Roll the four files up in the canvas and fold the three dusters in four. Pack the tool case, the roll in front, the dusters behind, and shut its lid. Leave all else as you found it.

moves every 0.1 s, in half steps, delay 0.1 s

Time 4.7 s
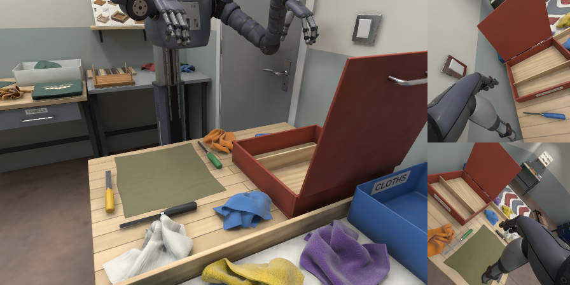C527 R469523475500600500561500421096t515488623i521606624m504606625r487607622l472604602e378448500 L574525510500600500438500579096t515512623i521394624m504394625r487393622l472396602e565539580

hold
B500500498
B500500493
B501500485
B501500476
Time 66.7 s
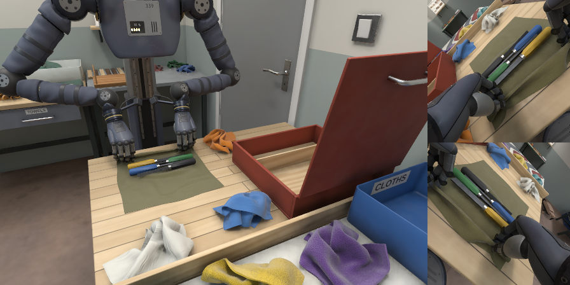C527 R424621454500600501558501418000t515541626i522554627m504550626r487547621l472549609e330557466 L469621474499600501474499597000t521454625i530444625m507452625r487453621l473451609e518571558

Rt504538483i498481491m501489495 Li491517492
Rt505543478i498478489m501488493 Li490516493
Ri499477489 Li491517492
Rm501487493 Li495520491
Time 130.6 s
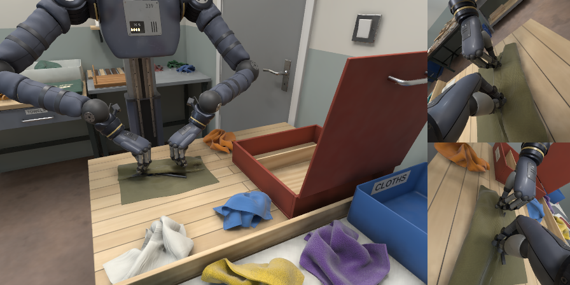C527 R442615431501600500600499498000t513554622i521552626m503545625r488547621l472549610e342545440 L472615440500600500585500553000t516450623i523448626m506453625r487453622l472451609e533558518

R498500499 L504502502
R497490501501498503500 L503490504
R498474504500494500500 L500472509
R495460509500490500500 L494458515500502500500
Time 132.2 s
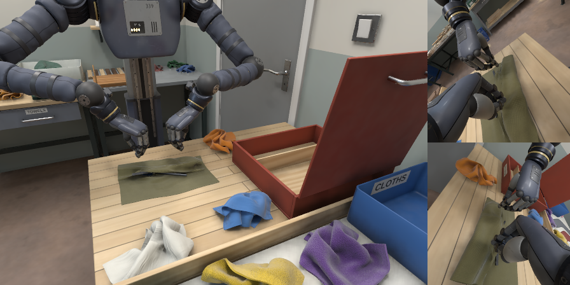C527 R439603435500600500599500513000t515548620i523553626m504545623r488551621l472553610e338538438 L471603446500600500587500550000t514453621i523447626m503453624r487450622l472447609e538555521

R505504473502494501500t498474503i501519503m499525504r499518501l498518501 L517504480500502500500t499526502i501481502m497476504r500480501l499482502
R507506456502490501500t498465502i501525502m498534504r500527500l500527500 L530506468500504500500t499532502i501474501m498471503r500476501l500473500
R509508444499488502500t499473501i501523500m500521501r501520500 L539508460501504498500t500527500i500478500m500477500r501477499
R509508437499488502500t500485500i498510498m501513499 L542510454501504498500t500515500i498485499m500489499r500487499
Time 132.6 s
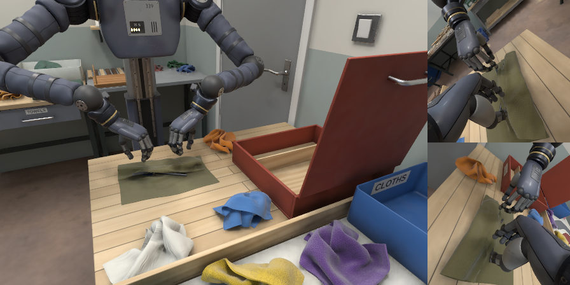C527 R441605425499600500598501520048t513515623i525578628m502577627r488576622l472579610e342537435 L478604439501600500588499548047t513485623i524422628m501423627r487423623l472421610e538553518

R508508438500488500500t501495500i498507498r500506499l501505499 L541510456500506500500t501506500i498494498m500494498l501495499
R508508438500488500500i498502498 L543510457500506500500m501497499r500498499
R509508439499488502500t501500500 L543510457501506498500i499500499m502498499
R508512441499488502500i499500499m501501499r500501500 L541512456
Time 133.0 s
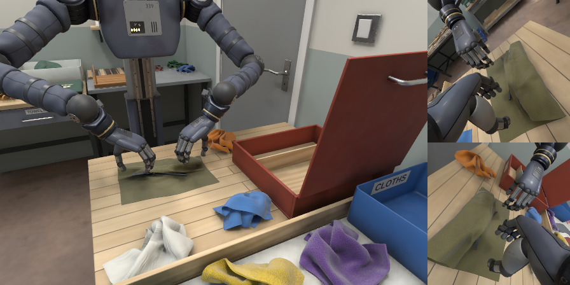C527 R442606412499600500596501529053t514512623i522581626m503580626r488581621l473583609e349538431 L487606430501600501590498544054t514488624i521418626m503419626r487420621l472418609e536551511

R507518445499490502500t501500501 L538518459500504500500t500499501i500501500l500499500
R504526459t501501501i499499499 L532526469t501499501m501501500
R503530472 L523530478
R499532484 L516532486
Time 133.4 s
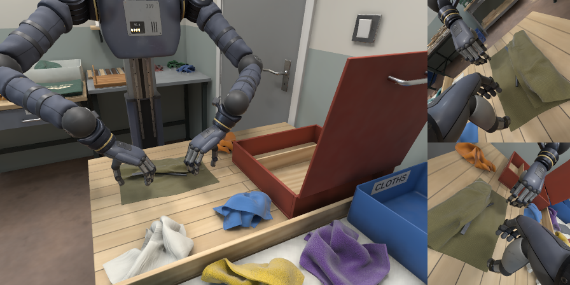C527 R444612403498600500595502532052t515513624i521580625m504581625r488581621l473583609e356541430 L493612423501600501591499542053t515487624i522419626m504420626r487419621l472417609e533551506

R498532490 L509532491i499501500
R500532496 L505532496
R501530498 L501530498
R500524500 L500524500
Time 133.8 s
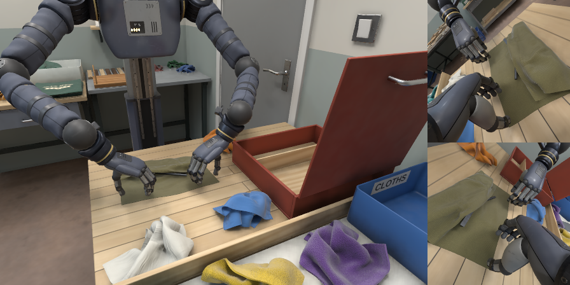C527 R443618402498600500595502532052t515513624i521580625m504581625r488581621l473583609e359544431 L494618422501600501591498542052t515487625i521420626m504420626r487419621l472417609e530553505

R500516500 L499516502
R500508500 L499508502
hold
hold
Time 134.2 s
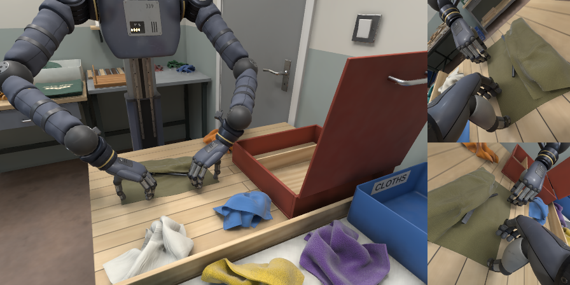C527 R443620402498600500595502532052t515513624i521580625m504581625r488581621l473583609e360545431 L494620422501600501590498543052t515487625i521420626m504420626r487419621l472417609e529553505

hold
R500500500 L500500500
R500504500 L500502500
R500508500 L500504500
R500508500 L500504500
R500508500 L500504500
L500504500
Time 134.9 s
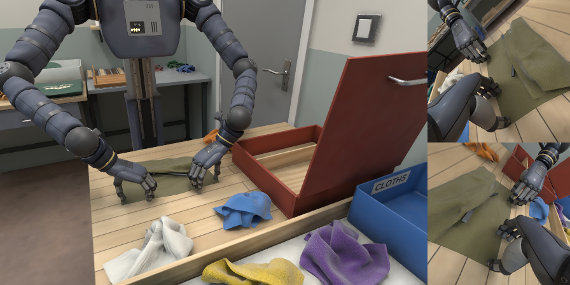C527 R444621402499600500595502532052t515513624i521580625m504580625r488581621l473583609e361545432 L494621422501600501591498542052t515487625i521420626m504420626r487419621l472417609e529553504

R497508501m500500501 L500504500
Ri500501501 L500506500m500499500
R497510501
Ri499502501m500501501 L502508501
Li501499499
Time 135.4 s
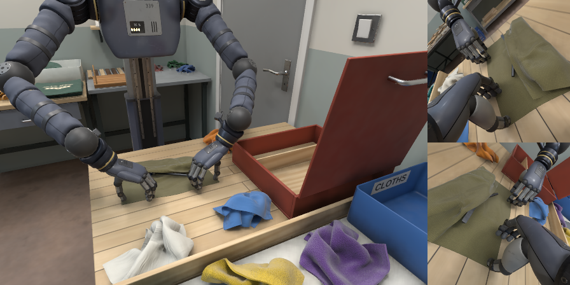C527 R444621402499600500595501532051t515513624i521579626m504580625r488581621l473583609e361545432 L494621422501600500590499543052t515487625i521420626m504420625r487419621l472417609e529554504

hold
R498510499i500503500 Li501499499
Lm501498500
Ri500503500
Ri500503500 Li500500501
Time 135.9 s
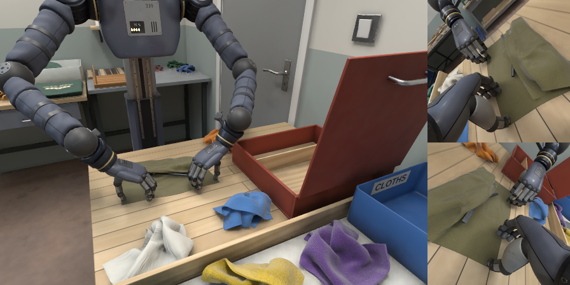C527 R444621402500600500595501532052t515513624i521580625m504580625r488581621l473583609e361546432 L494621422501600500590499543052t515487625i521420625m505419625r487419621l472417609e528554504

Rm500502501 Lm500498501
Ri500503500
R500510500t500505500i500496500m500495500r500495500l500496500 L500506500t500495500i500505501m499504501r500505500l500504500
R504510502i500495500 L496508498i500505500
R505510503t500505500r500495500l500496500 L495508497t500495500i500505500m500505500r500505500l500504500
R504510502t500504500i500495500m500495500r500495500l500496500 L496508498t500495500i500506500m500505500r500505500l500504500
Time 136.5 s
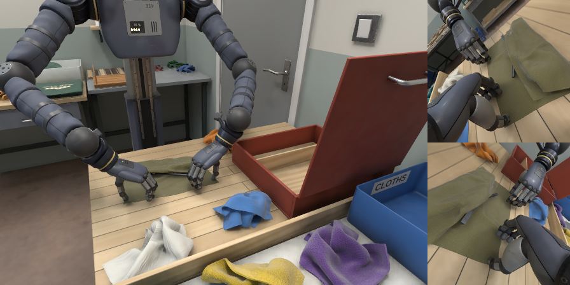C527 R445621403500600500595501532044t515517624i521576625m504576625r488576621l473579609e361546432 L493621422500600500590499543044t515483625i521424625m504424625r487424621l472421609e528554504

R502510501t500504500i500495500m500496500r500495500l500496500 L496508498i500505500m500505500r500505500l500504500
R504510502t500504500m500496500r500495500l500496500 L496508498t500496500i500505500m500505500r500505500l500504500
R504510502t500504500i500496500m500496500r500495500l500496500 L496508498t500496500i500506500m500505500r500505500l500504500
R504510502t500504500i500496500m500496500r500495500l500496500 L496508498t500495500m500505500r500505500l500505500
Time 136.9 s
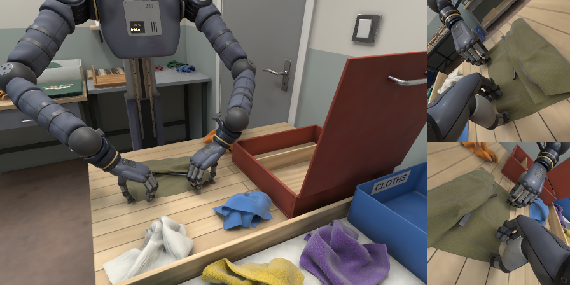C527 R446622403499600500595501532035t515521624i521572625m504571625r488570621l473574609e362546432 L492621422501600500590499543034t515479625i521429626m504429625r487430621l472426609e527554503

R504510502t500504500i500496500m500496500r500495500l500496500 L496508498t500495500i500506500m500505500r500505500l500505500
R504510502t500504500i500496500m500496500r500495500l499496500 L497510496t500495500i500506500m500505500r500505500l501505500
R505510503t500505500i500496500m500496500r500495500l499495500 L497510496t500495500i500506500m500505500r500505500l501506500
R505510503m500496500r500495500l500495500 L496510498t500494500i500506500m500505500r500505500l500505500
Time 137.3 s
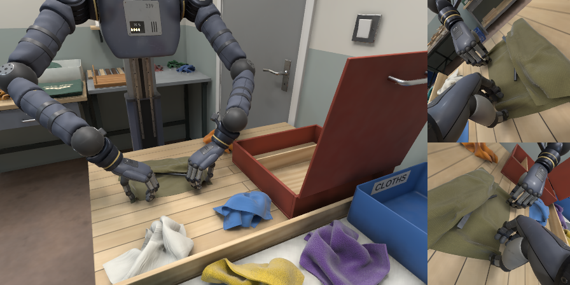C527 R447622404499600499595501532027t515524624i521567625m504566625r488564621l472569609e363546431 L490621421501600500591499543023t515474625i521436626m504436625r487436621l473432609e526554502

R505512503t500505500i500497501m500496501r500495500l500494500 L496510498t500494500i500506500m500505500r500505500l500505500
R505512503t500505500i500497501m500496501r500495500l500494500 L496510498t500494500i500506500m500505500r500505500l500505500
R505510503t500506500i500497501m500496501r500495500l500495500 L496512498t500494500i500506500m500505500r500505500l500506500
R505512503t501506500i500496500m500495500r500495500l500494500 L496510498t500494500i500506500m500505500r500505500l500506500
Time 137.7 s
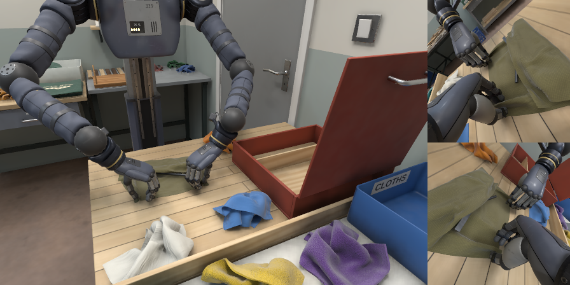C527 R449621404499600499595502532016t514529625i521560625m504559625r488557622l472561609e364546431 L489621420501600500590499543010t515467625i521443626m504442625r487443622l472439609e526554502

R505510503t501506500i500496500m500495500r500495500l500494500 L496510498t500493500i500506500m500505500r500505500l500506500
R505510503t501507500i500496500m500495500r500495500l500494500 L495510497t500493499i500507499m500505500r500505500l500506500
R505510503t500507499i500496500m500495500r500495500l500494500 Lt500493499i500507499m500505500r500505500l500506500
R504510502t500508499i500496500m500495500r500495500l500494500 L498510499t500492500m500505500r500505500l500506500
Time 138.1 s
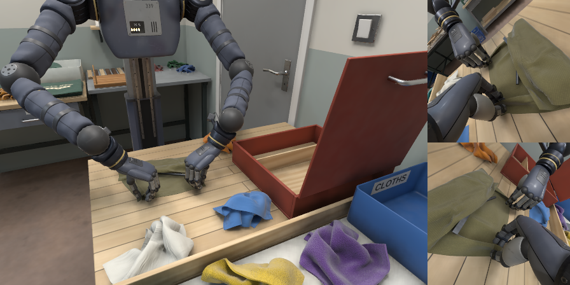C527 R450621404498600499595502532008t515532625i521556625m504554625r488552622l472555609e365546431 L488621420501600501590498543000t515463625i521449626m504447626r487448622l472446610e525554501

Rt500508499i500495500m500495500r500495500l500494500 L498510499t500497500i500505499m500506500r500505500l500505500
Rm500495500 Lt500491497i499505498m500502499
Rt501506500i501495500m500495500 L500510500t502475490i498514495m501506497
Rt501506500i501495499 Lt504462482i497519491m501509495
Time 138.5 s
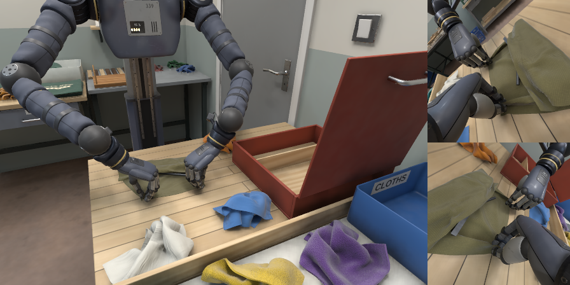C527 R450621405499600499595502532000t514537625i521552626m504549626r488547622l472549610e365546431 L488621420501600501590498543000t515463626i521451625m504451625r487453622l472451610e525554501

Rt501503499i500497499m500499499 Lt505458478i498522489m501510494
Rt502518494i499491497m500494498
Rt504531486i498484493m501490495
Rt505539480i497479490m501488494
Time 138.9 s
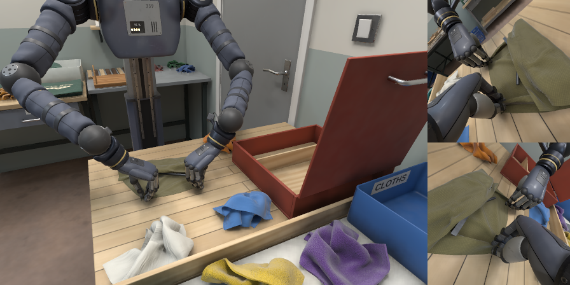C527 R450621405499600499595502532000t514538625i518551626m505548626r488547622l472549609e365546431 L488621420501600501590498543000t514460625i521449626m506450625r487453622l472451610e525554501

Rt506539479i498478489
hold
Lm499511494
Ri497479490
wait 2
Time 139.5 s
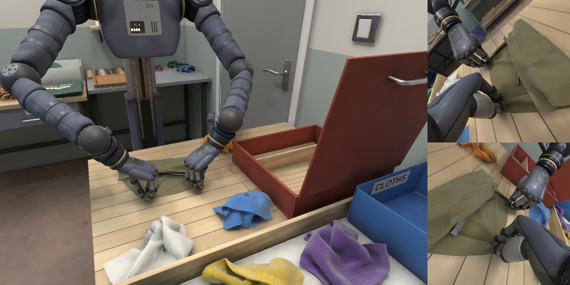C527 R450621404499600499595502532000t515539625i522551626m505548626r488547622l472549609e365546431 L488621420501600501590499543000t514459625i521448626m507450626r487453622l472451610e525554501

hold
hold
hold
hold
hold
hold
hold
hold
hold
hold
hold
L500508500
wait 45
R502504492502496501500 L505502491500498500500
R507498483503494499500 L509496482500494500500
R514490469499494497500 L514488469497492501500
R519484460496494495500m500488493 L519482460493494501500
